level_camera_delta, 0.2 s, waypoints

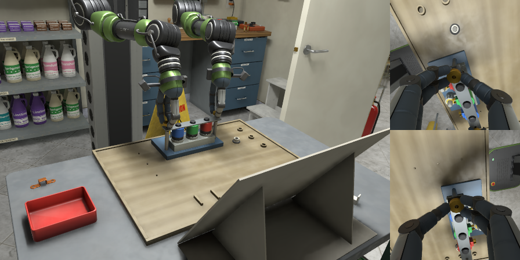R -49 402 835, -3 100 5, -44 -6 90, 14, tips 0 -15 144, 12 17 146, -12 15 146. L 97 399 925, 0 100 0, 12 0 -99, 15, tips 0 17 145, 12 -15 146, -12 -15 146. Base. Camera 523, 3 45 89, 100 -7 0

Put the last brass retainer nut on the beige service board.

R499499500500486499486t500517493i500488495m500489495 L500500500500500500485t500489497i500510496m500508497 B500500500
